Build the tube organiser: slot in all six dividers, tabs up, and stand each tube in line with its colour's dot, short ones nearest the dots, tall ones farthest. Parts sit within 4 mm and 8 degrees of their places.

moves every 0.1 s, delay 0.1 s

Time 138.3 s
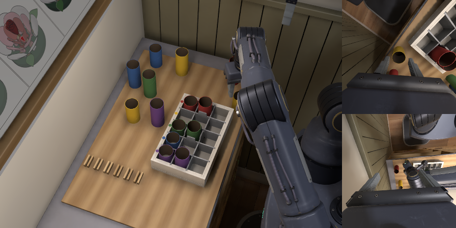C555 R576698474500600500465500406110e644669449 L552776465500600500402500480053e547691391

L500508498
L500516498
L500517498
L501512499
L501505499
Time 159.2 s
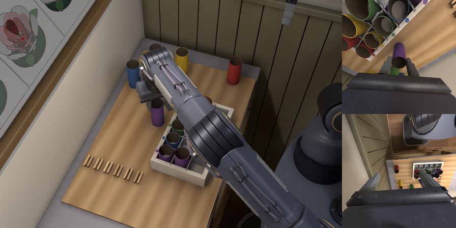C555 R576698474500600500465500406110e645669449 L487769451495599515405500468039e522694373

L506461490
L512459480
L519463469e509471468
L524471461
L527478456
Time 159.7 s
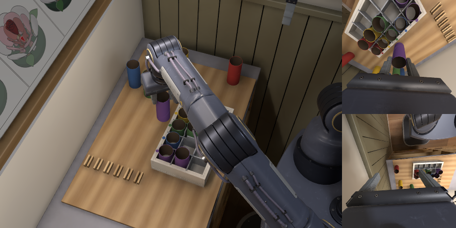C555 R576698474500600500465500406110e645669449 L496751438494599516405500468039e527680359

L528481455
L529482454
L529483454
L528486456
L527491457
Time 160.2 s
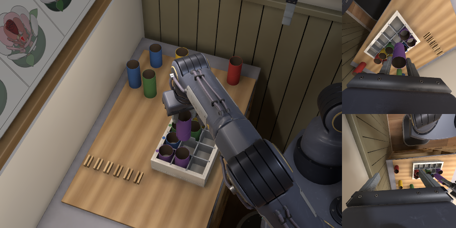C555 R576698474500600500465500406110e644669449 L511742414494599515405500468039e539667335

L522506466
L516520476
L508532487
L503535495
L501528498
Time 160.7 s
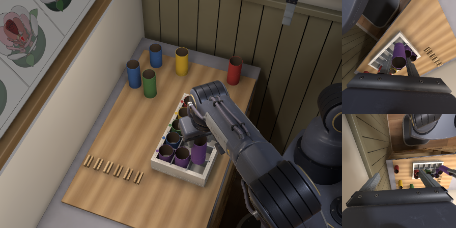C555 R576698474500600500465500406110e644669449 L516754405495599515405500468039e543665328

L501515499
L501506499
hold
hold
hold
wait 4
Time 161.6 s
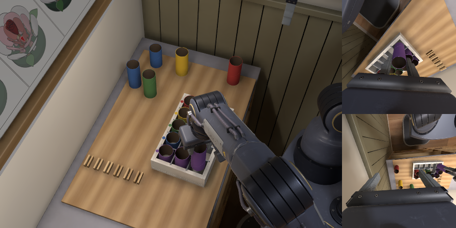C555 R576698474500600500465500406110e644669449 L516758405495599515405500468039e541666330

L500500499500500501500
L500501499
L501503499
L501504499
L500505499
L500505499
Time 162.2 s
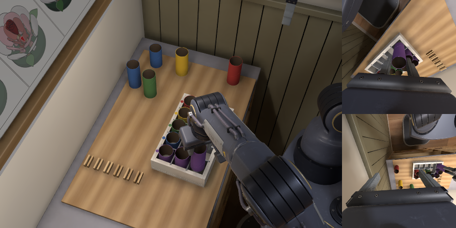C555 R576698474500600500465500406110e644669449 L516760405494599515405499468039e541666330

L501505499
L501505499
L501505498
L500505498
L500505499
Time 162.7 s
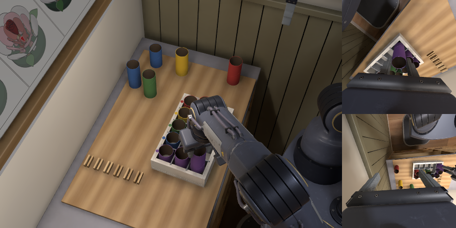C555 R576698474500600500465500406110e644669449 L516763405494599515405499468039e540667331

L501505500
L501505499
L501505499
L501505499
L501506499
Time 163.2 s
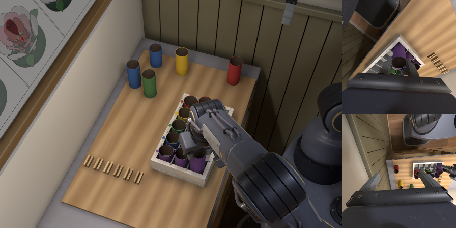C555 R576698474500600500465500406110e644669449 L516766405494599515405499468039e539667333

L501505499
L500505499
L500505499
L501504499500500500511
hold
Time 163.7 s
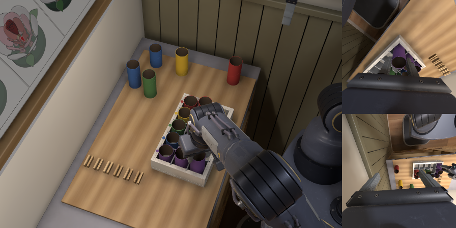C555 R576698474500600500465500406110e644669449 L516769405494599515405499468039e538668334

hold
hold
hold
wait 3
L500489500
L500480501500500500503
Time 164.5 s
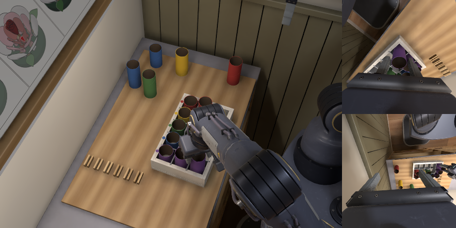C555 R576698474500600500465500406110e644669449 L516768405494599515405499468050e538667333

L497481507501500501500
L493488516502499501500
L486496529504498501500
L481500539505498502500
L479501545506498502500
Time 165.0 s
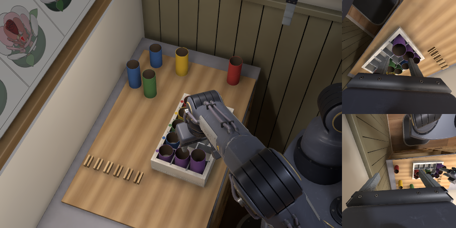C555 R576698474500600500465500406110e644669449 L512763414493598518406499466053e536669339

L478501548507498502500
L477501547507497503500
L477501548507497503500
L478501547507498503500
L477501547507498503500
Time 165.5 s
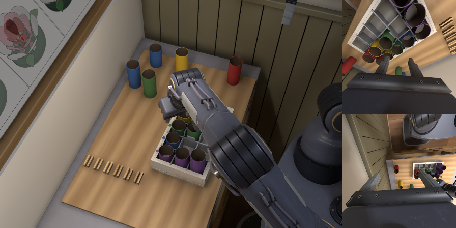C555 R576698474500600500465500406110e644669449 L498764443487595530408500462053e528678356

L477500547507497503500
L477500548507497503500
L477500547507498504500
L477500547507498504500
L480500542507498503500
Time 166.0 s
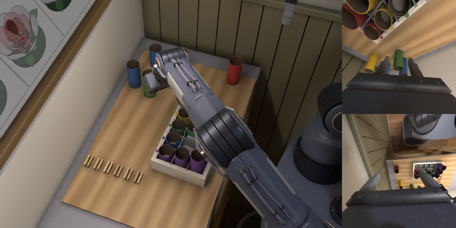C555 R576698474500600500465500406110e645669449 L486764469481590540409500458053e525692375

L483500534506498502500
L489499522504499502500
L494499513502499502500
L497498506
hold
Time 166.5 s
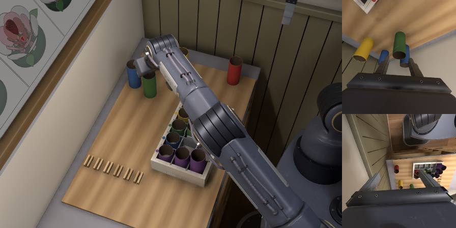C555 R576698474500600500465500406110e645669449 L480765480478587544410500456053e525702384

L500499498501500500500
hold
hold
L501508499
L501516499
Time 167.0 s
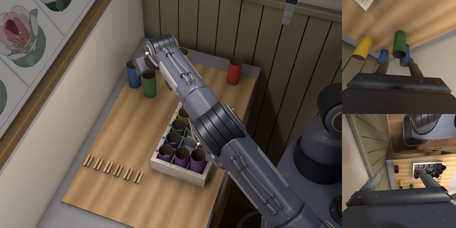C555 R576698474500600500465500406110e645669449 L480766481478587545410500456053e524702383

L500517498
L500511498
L501505498
hold
L501499499
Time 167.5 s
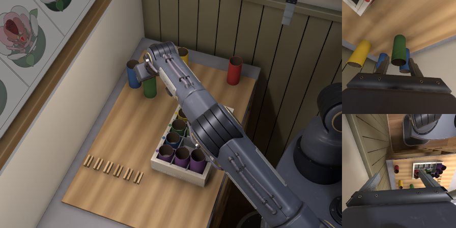C555 R576698474500600500465500406110e645669449 L480772480478587545410500456053e523703384

L501499499500500500483
hold
hold
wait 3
L500499499500500500493
hold
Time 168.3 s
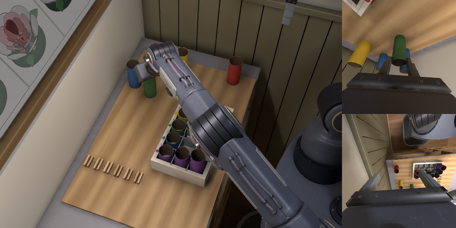C555 R576698474500600500465500406110e645669449 L480772480478587544410500456040e523703384

hold
hold
L503489496
L507479491
L516472482
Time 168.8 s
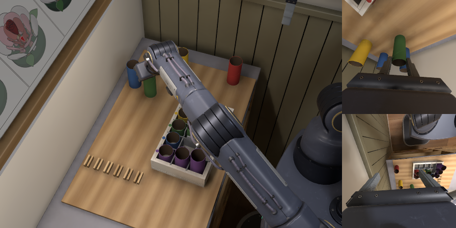C555 R576698474500600500465500406110e645669449 L481767479478587545410500456039e524700382

L523473472
L528474466
L531478464e512464465
L532480463
L533481462
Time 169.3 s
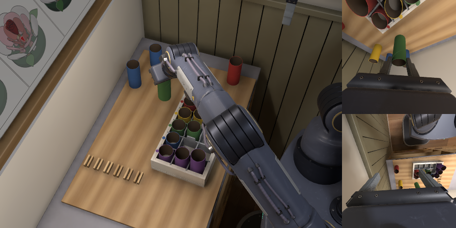C555 R576698474500600500465500406110e644669449 L498754460478586545410500455039e531680364

L532481462
L532481462
L532480462
L533480462
L532482462
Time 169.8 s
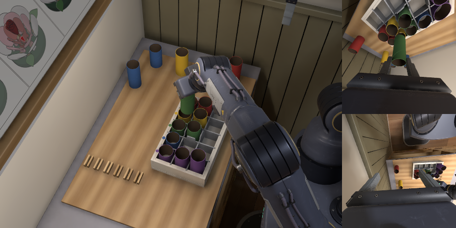C555 R576698474500600500465500406110e644669449 L513745442478587545410500456039e543666344

L531487464
L527499470
L520512477
L511523486
L505528494
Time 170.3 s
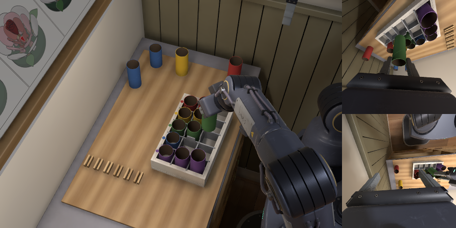C555 R576698474500600500465500406110e644669449 L525749428478587545410500455039e550662332

L502523498
L501513499
L501506499
hold
hold
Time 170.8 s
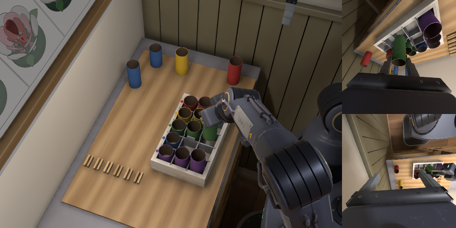C555 R576698474500600500465500406110e644669449 L525754428478587544410500456039e549663336

L500499499
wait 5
L501499498
L501500497
L501503498
L501505499
L501505499
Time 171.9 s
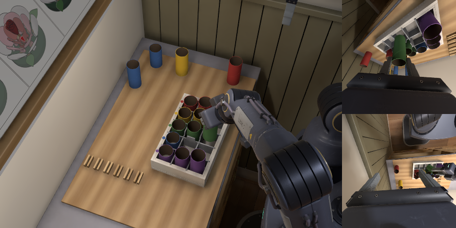C555 R576698474500600500465500406110e644669449 L525756428478587544410500456039e549663336

L500505498
L500505499
L500505499
L501505499
L501505499
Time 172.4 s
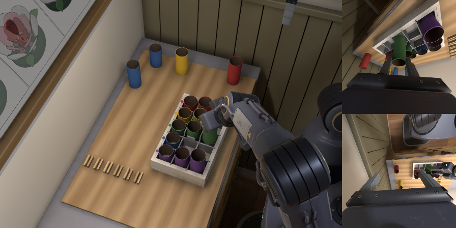C555 R576698474500600500465500406110e644669449 L525759427478587544410500456039e549663338

L501505499
L501505499
L500505499
L500505499
L501505499
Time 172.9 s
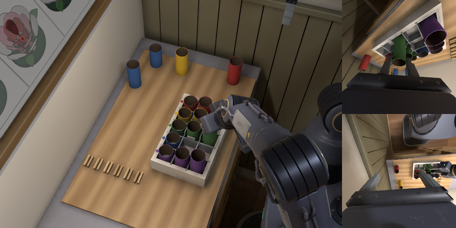C555 R576698474500600500465500406110e644669449 L525762427478587544410500456039e549663340

L501505499
L500505499
L500505499
L501505499
L501505499
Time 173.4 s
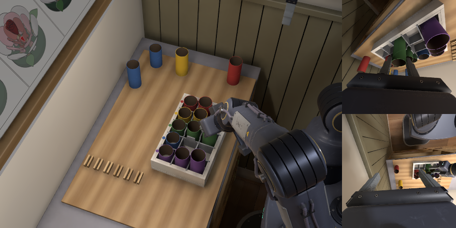C555 R576698474500600500465500406110e644669449 L525765428478587544410500456039e549664342

L501504499
L500505499
L500505499
L500505498
L501505498
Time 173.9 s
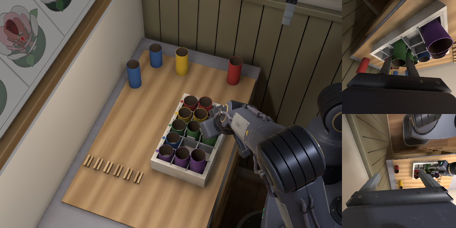C555 R576698474500600500465500406110e644669449 L525768427478587544410500456039e548664344

L501504499500500500511
hold
hold
hold
hold
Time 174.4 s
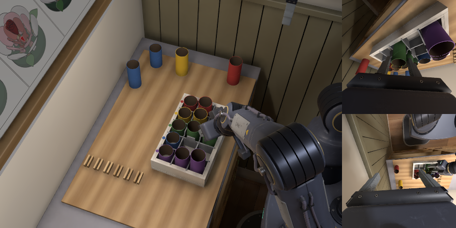C555 R576698474500600500465500406110e644669449 L525769427478587544410500456050e549664345

hold
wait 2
R492504503500500500460 L501489497500499500500
R481510507500500501500 L501479494499498499500
R470518511501500502500 L500474486497494498500
R463525514501500502460 L500474477494490497500
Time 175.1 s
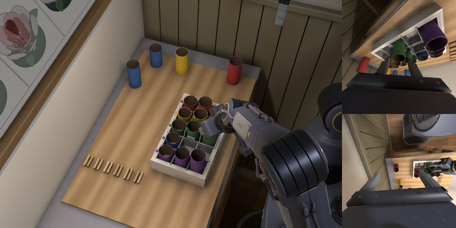C555 R566704478498600500465500406087e639667450 L525760423477589540413500450050e550663338

R459529516501500502460 L501479471493488495500
R458530517501499502473 L501486468492487494500
R458531517501499502500 L501492466492486494500
R458530517501500503500 L502495467492485494500
R458530517502500503500 L502496467492485493500
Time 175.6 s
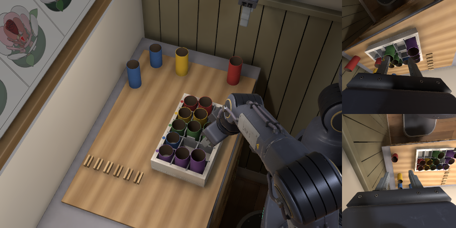C555 R544721488495600501465499406053e620663453 L526754407479595521429500430050e554661328

R458530517502500503500 L502496467493485493500
R458530516501499503500 L502496467493486493500
R458530517501499503500 L503496466494486492500
R459530517501500503500 L503496468494486492500
R458530517501500503500 L503496468494486491500
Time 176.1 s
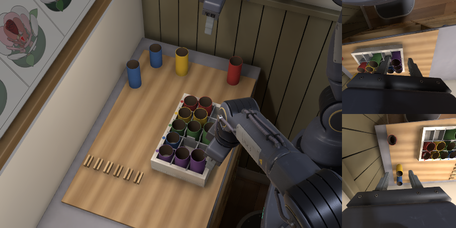C555 R524736496492600502466500406053e597666458 L527752391488599507447500415050e557661320

R457531517501500503500 L503496470495486491500
R458530517501500503500 L503496474496488493500
R458531517501499503500 L503497480497491495500
R459530517502499503500 L502498487498495496500
R459532517 L501499493499497498500
